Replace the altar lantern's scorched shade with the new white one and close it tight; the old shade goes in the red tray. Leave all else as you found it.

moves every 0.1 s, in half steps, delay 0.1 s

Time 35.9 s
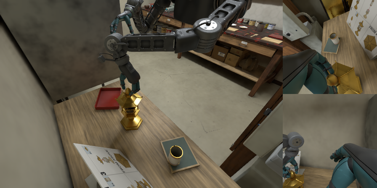C542 R478567457510576435414474456096t515488623i521606624m504606625r487607622e513598566 L483610381479596516424474559031t515476624i524429626m506430625r490457556e563551387

L496500498502620499500r500501501
L496500498502620499500r500502505
L496502500500620500500t500501500r500501505e543484464
L497500502500618500500r500501506
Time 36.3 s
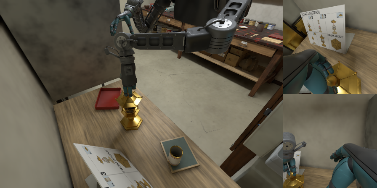C542 R478567457510576435414474456096t515488623i521606624m504606625r487607622e513598566 L483610381499596526494474596032t515477624i524429626m506430625r490458558e572548378

L497498502500618500500r500501505
L497500502502616499500r500501504
L497500502502614499500e530494484
L498502504502610499500e519488488
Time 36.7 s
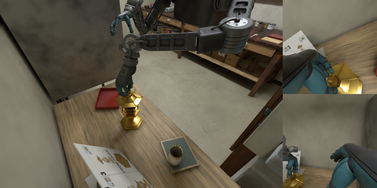C542 R478567457510576435414474456096t515488623i521606624m504606625r487607622e513598566 L483610381519597518568474568033t515477624i524429626m506430625r490459565e580546373

L499500503502608499500
L499500503502604499500
L501500502502604499500
L502502503500604500500e483506511
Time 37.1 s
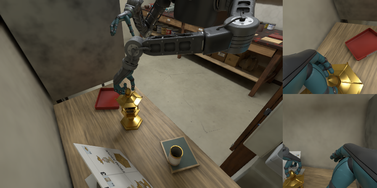C542 R478567457510576435414474456096t515488623i521606624m504606625r487607622e513598566 L483610381527596500596473501033t515477624i524429626m506430625r490460566e582545371

L503502505502604499500
L502500503502606499500
L502500503502612499500
L504500502500616500500
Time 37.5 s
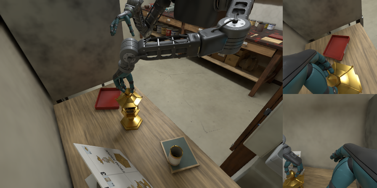C542 R478567457510576435414474456096t515488623i521606624m504606625r487607622e513598566 L484610381520596482571474435033t515477624i524429626m506430625r490460566e577547375

L504500502500618500500e440494540
L506500501502620499500
L504498500502620499500
L504500500499620498500e448480544
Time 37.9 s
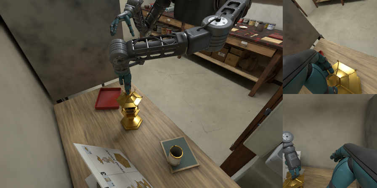C542 R478567457510576435414474456096t515488623i521606624m504606625r487607622e513598566 L483610381499597474499474403033t515477624i524429626m506430625r490460566e566547383

L503500498497620499500
L502498496499612498500
L502500496499572498500
L501500497499530498500
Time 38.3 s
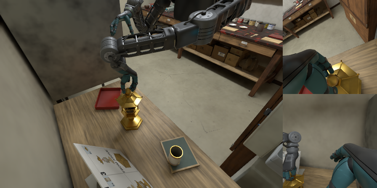C542 R478567457510576435414474456096t515488623i521606624m504606625r487607622e513598566 L484610381480597483427474436033t515477624i524429626m506430625r490460566e557544390

hold
L500500500500500500500
hold
L500500500
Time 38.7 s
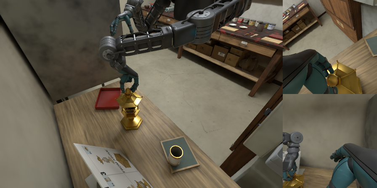C542 R478567457510576435414474456096t515488623i521606624m504606625r487607622e513598566 L484610381479597486419474447033t515477624i524429626m506430625r490460566e557543391

Lt500496500i499506500m500505500
L498500501500498500500
L500500500i500506500m500505500
L500500500500498500500t500497501i500501500m501500500
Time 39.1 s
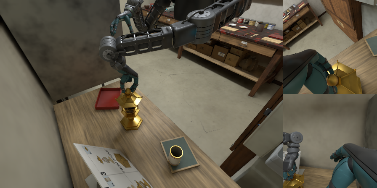C542 R478567457510576435414474456096t515488623i521606624m504606625r487607622e513598566 L484610381479597486420474446027t515475624i524433626m506433625r490460566e557544391

Lt500497501
L499500498500498500500t500496500
L500500500500494500500t500498499i500503499m500501499
L501500502500484500500t500495499i500506499m499504499
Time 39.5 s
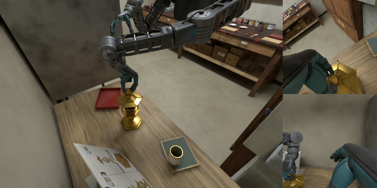C542 R478567457510576435414474456096t515488623i521606624m504606625r487607622e513598566 L483610381479597486420474445024t515472625i524433626m507433626r490460566e557544391

L501500502498468501500t501490497i499508498m499506498r500500497
L499500503498432501500t502486496i499508498m499507498e519502481
L498500504498400501500t503486496m500505498r500500497
L495500503500384500500m500504499r500500497
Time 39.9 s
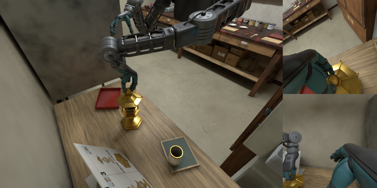C542 R478567457510576435414474456096t515488623i521606624m504606625r487607622e513598566 L484610381483596480437474427021t514472624i524435625m506435625r490459563e559544389

L494500501501380502500e548506456
L496500500499378503500r500500497
L494500499499378503500
L494500499501382502500i498507498r500499497e557500460
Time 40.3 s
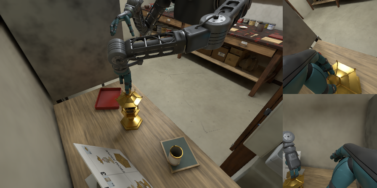C542 R478567457510576435414474456096t515488623i521606624m504606625r487607622e513598566 L483610381504596474514473405021t514471624i524435625m506435625r490459560e568546381

R500500500 L493500497499388503500
L495498496499394503500
L495498496499396503500r500499499e535486476
L495498496501398502500
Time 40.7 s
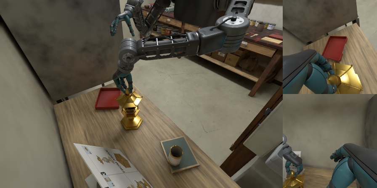C542 R478567457510576435414474456096t515488623i521606624m504606625r487607622e513598566 L483610381522596485579473444021t514472624i524435625m506436625r490458557e578545374

L495498496499400503500
L498498497498398501500
L498498497498396501500
L498498497501394502500
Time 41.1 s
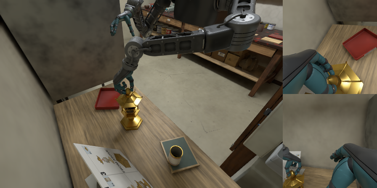C542 R478567457510576435414474456096t515488623i521606624m504606625r487607622e513598566 L484610381526597503596474511021t514472624i524436625m506436625r490458556e582542371

L500496496501390502500
L500496496500384500500e472500515
L501496497498380501500t505485496r500499499
L501496497498378501500
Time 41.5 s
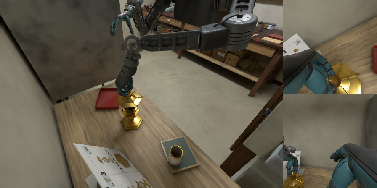C542 R478567457510576435414474456096t515488623i521606624m504606625r487607622e513598566 L484610381516596521561473575021t513472624i524436625m506436625r490458556e580543372

L502496499500378500500e452508532
L503496501499378498500
L503496501499378498500
L502496503499378498500e454514543
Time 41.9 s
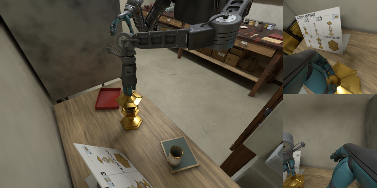C542 R478567457510576435414474456096t515488623i521606624m504606625r487607622e513598566 L484610381494596526482474595021t514471624i524435625m506435625r490457556e571545378

L502496503500378500500
L503496505500380500500
L502496503501414497500t504488497i499509498m500506498
L501494502501460497500
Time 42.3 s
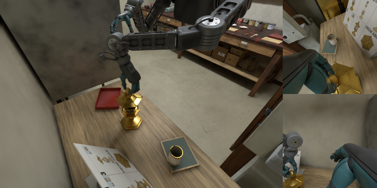C542 R478567457510576435414474456096t515488623i521606624m504606625r487607622e513598566 L484609381476596512416473548021t515470624i524434626m506434625r490457556e563548386

hold
hold
Lt501488497
hold
